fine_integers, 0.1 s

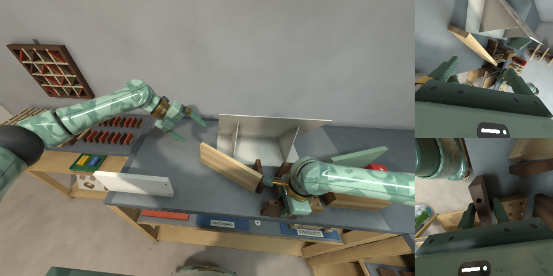R 339 -234 91, -1 1 -100, 100 -1 -1, 40. L 526 97 245, 2 -71 -71, 1 -71 71, 110. Base. Head 5 46. Camera 130 7 625, 70 6 -72, 8 -100 0
33908,-23428,9050,-22236,-22052,29,3960,52595,9664,24532,23537,243,166,11000,0,0,0,814,7978

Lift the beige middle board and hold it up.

33861,-23536,11009,-22243,-22047,26,3961,52474,7870,24049,24329,1627,-207,11000,-1,1,6,809,7978
